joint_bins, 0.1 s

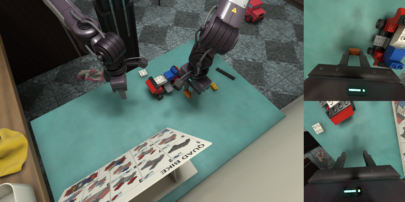R joints -28 6 -8 113 -14 -84 -42, 297 -178 104, 0 0 -100, 91 -42 0, 54. L joints 62 13 -107 69 -57 -18 58, 431 45 65, 0 -1 -100, -100 -6 0, 30. Torso joints 881. Base. Camera 651 -261 644, -41 24 -88, 54 84 -2

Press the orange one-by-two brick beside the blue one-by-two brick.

140 131 111 122 124 123 126 48 136 136 127 151 121 125 137 48 128 128 128 128
